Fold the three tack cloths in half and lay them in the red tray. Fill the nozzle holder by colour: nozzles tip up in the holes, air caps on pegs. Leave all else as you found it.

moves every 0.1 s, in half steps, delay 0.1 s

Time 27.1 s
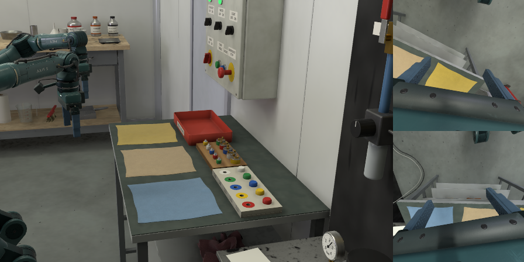C520 R403618583501600501452500588110e360569521 L387617681500600500452500588110e323575718

hold
E510504
E536512
E568523
E593532
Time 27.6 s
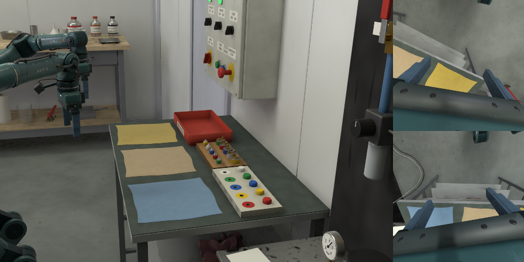C520 R403618583501600501452500588110e360569521 L387617681500600500452500588110e323575718

E600535
E585530
E555519
hold
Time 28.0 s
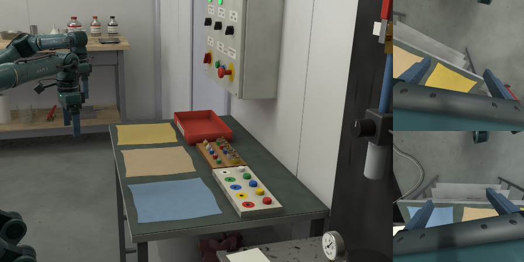C520 R403618583501600501452500588110e360569521 L387617681500600500452500588110e323575718

hold
hold
hold
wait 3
B503497498
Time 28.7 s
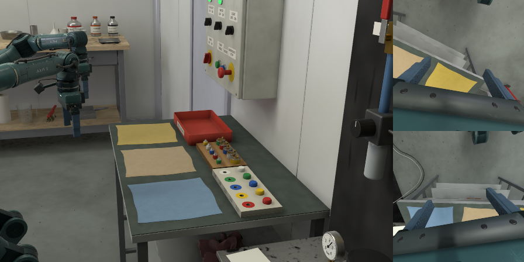C520 R403618583501600501452500588110e360569521 L387617681500600500452500588110e323575718

B508492495
B513487491
B518482488
B523477486
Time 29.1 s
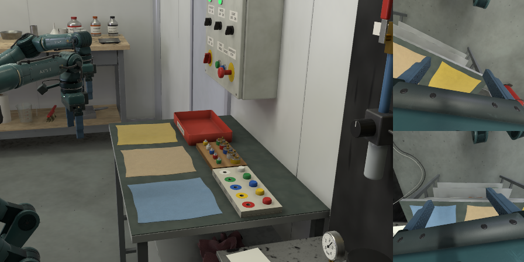C520 R407618579501600501453500589110e363569518 L394617677500600500453500588110e328575716

B527473483
B530470480
B533467478
B535464477
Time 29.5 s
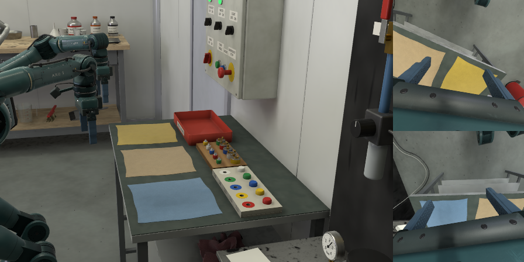C520 R421618568501600501458500591110e373569510 L413617666500600500458500591110e347575709

B536462476
B537462476
B538462476
B537463476
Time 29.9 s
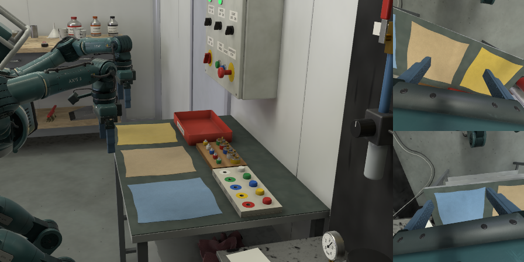C520 R438618551501600501465500594110e386569497 L437617650500600500465500594110e375575698

B535464477
B533466478
B531468480
B527472482
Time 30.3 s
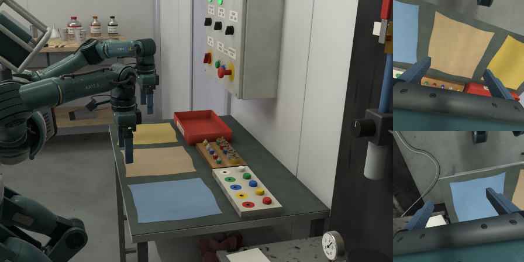C520 R452618537501600501471500596110e398569484 L457617635500600500470500596110e401575685

B523477485
B519482487
B514486491
B509491494
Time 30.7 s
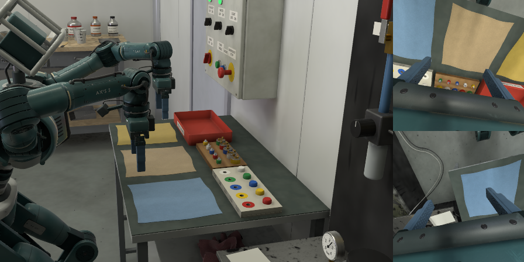C520 R462619524501600501475500597110e406569475 L472617623500600500475500597110e418575675

B504496497
hold
hold
hold
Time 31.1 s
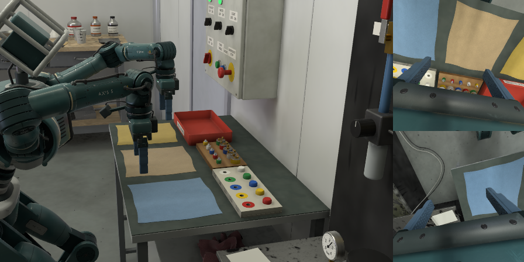C520 R464618522501600500476500597110e407569472 L475617620500600500476500597110e422575672

hold
R503502503500496500460 L501504496500496500460
R505506503500490500460 L501506494500490500460
R509510506500484500460 L502510490500484500460
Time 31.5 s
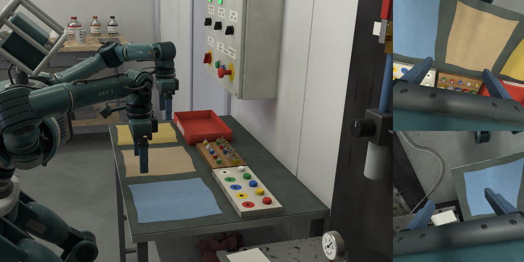C520 R465619522501600500474500597100e407569473 L475618619500600500474500597100e422575672

R513512507500480500460 L501512486500480500460
R516516510500474500463 L502518482500474500463
R519520513500470500500 L503520480500470500500
R519520513500468500500 L504522476500468500500
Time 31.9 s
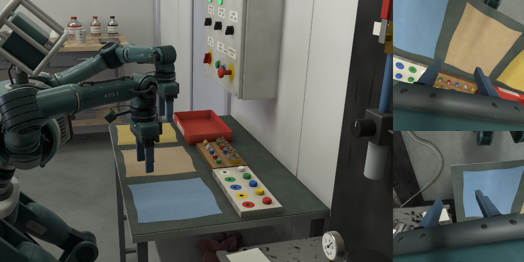C520 R467622524501600500459500591064e410568474 L475621616500600500458500591064e423575670

R519520513500468500500 L504520476500468500500
R519520513500466500500 L503520478500466500500
R519520513500466500500 L503522478500466500500
R519520513502468500500 L503522478500468500500
